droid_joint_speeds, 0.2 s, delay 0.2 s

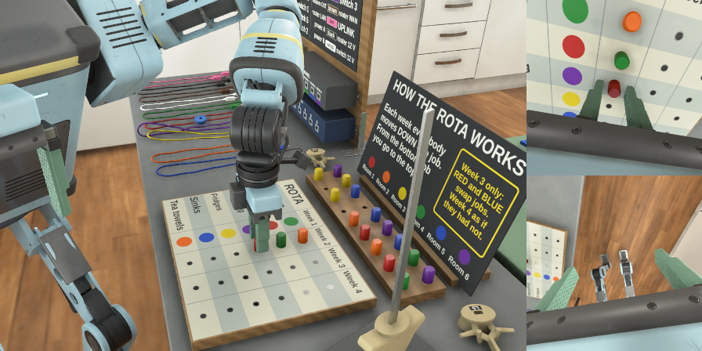R joints 151 27 -94 94 -64 97 -113, 493 -109 1043, 0 0 -100, 0 -100 0, 110. L joints -23 134 34 120 99 -54 119, 446 278 787, 0 0 -100, 87 -50 0, 30. Torso joints 322. Base. Camera 917 -196 1307, -60 62 -51, 72 69 -1

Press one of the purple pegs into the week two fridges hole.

[0.00, 0.00, 0.00, 0.00, 0.00, 0.00, 0.00, 0.00, 0.41, -0.53, -0.25, 0.03, 0.03, -0.30, -0.49, 0.72, 0.000, 0.000, 0.000, 0.00]
